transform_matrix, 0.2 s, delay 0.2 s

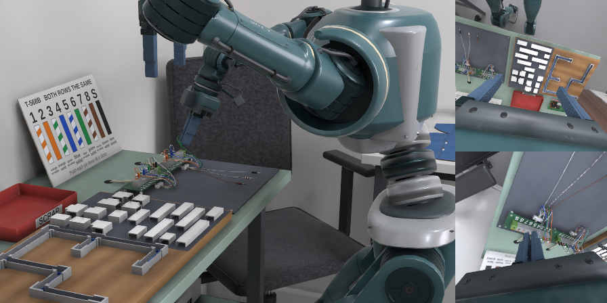R 481 -178 871, 31 27 -91, -66 75 0, 4. L 353 200 1126, 0 0 -100, 0 100 0, 110. Base. Camera -212 1418 1376, 33 -90 -29, -94 -35 1
right matrix: -0.683 -0.663 0.306 0.481 -0.606 0.749 0.268 -0.178 -0.407 -0.002 -0.913 0.871; gripper: 0.004
left matrix: -1.000 -0.002 0.000 0.353 -0.002 1.000 -0.001 0.200 0.000 -0.001 -1.000 1.126; gripper: 0.110
base: 0.000 0.000 0.000

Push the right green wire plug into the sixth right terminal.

right matrix: -0.630 -0.693 0.352 0.494 -0.607 0.721 0.333 -0.180 -0.485 -0.003 -0.875 0.866; gripper: 0.000
left matrix: -1.000 -0.002 0.000 0.354 -0.002 1.000 0.000 0.200 0.000 0.000 -1.000 1.126
